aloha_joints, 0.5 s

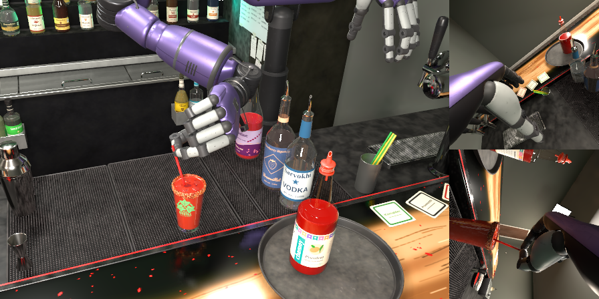R joints 72 58 -95 104 -7 -96 42, 815 -722 257, 9 -94 -32, 97 0 25, 0, tips 28 69 196, 32 91 198, 12 79 110, -18 75 98, -39 73 89. L joints 100 15 -83 110 -116 98 -88, 663 -41 427, 0 0 -100, -100 0 0, 168, tips 26 18 216, 37 -182 218, 7 -183 219, -22 -184 213, -49 -181 180. Torso joints 787. Camera 1722 -982 865, -77 34 -54, 37 93 5
[1.741, 0.256, -1.453, 1.924, -2.024, 1.716, -1.534, 1.00, 0.026, 0.018, 0.216, 0.037, -0.182, 0.218, 0.007, -0.183, 0.219, -0.022, -0.184, 0.213, -0.049, -0.181, 0.180, 1.250, 1.004, -1.661, 1.808, -0.124, -1.668, 0.736, 0.00, 0.028, 0.069, 0.196, 0.032, 0.091, 0.198, 0.012, 0.079, 0.110, -0.018, 0.075, 0.098, -0.039, 0.073, 0.089, 0.787]

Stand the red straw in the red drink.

[1.741, 0.256, -1.452, 1.924, -2.023, 1.717, -1.536, 1.00, 0.026, 0.018, 0.216, 0.037, -0.182, 0.218, 0.007, -0.183, 0.219, -0.022, -0.184, 0.213, -0.049, -0.181, 0.180, 1.206, 0.979, -1.672, 1.767, -0.151, -1.652, 0.779, 0.00, 0.029, 0.077, 0.192, 0.034, 0.084, 0.195, 0.012, 0.079, 0.110, -0.018, 0.075, 0.097, -0.037, 0.072, 0.090, 0.786]
